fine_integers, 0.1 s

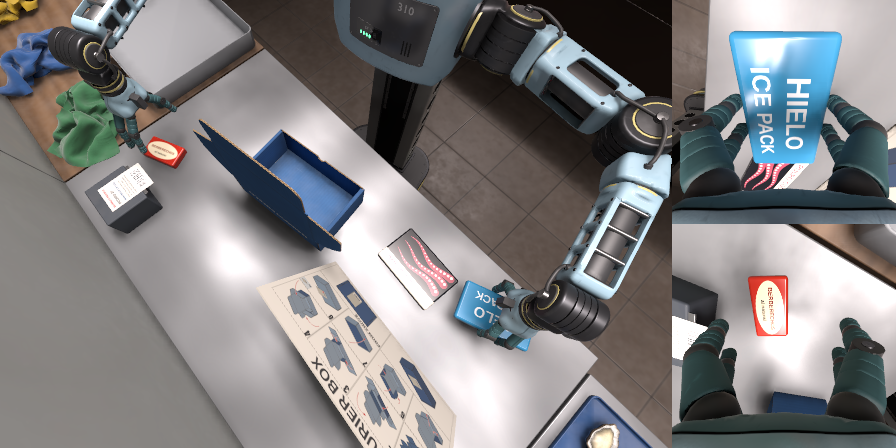R 551 -405 929, 0 0 -100, -99 -17 0, 112, tips 19 -66 131, 19 66 131, -19 66 131, -19 -65 131. L 480 520 882, 0 1 -100, 99 12 0, 84, tips 19 51 131, 19 -50 132, -19 -49 131, -19 51 132. Base. Camera 680 253 1577, -24 -19 -95, -55 83 -2
55062,-40451,92895,-23987,20278,-52,11170,1856,-6554,13088,1857,6621,13131,-1857,6575,13139,-1857,-6544,13096,48035,52021,88209,-20842,-23464,-63,8422,1865,5082,13134,1857,-4960,13156,-1857,-4937,13141,-1857,5104,13153,0,0,0

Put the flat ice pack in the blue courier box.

55096,-40466,92867,-23984,20276,-55,11170,1856,-6573,13081,1857,6614,13137,-1857,6565,13146,-1857,-6582,13082,47402,43622,90128,-21447,-22908,-49,6933,1864,3731,13152,1857,-2808,13143,-1857,-2695,13048,-1857,3025,13231,-10,10,1
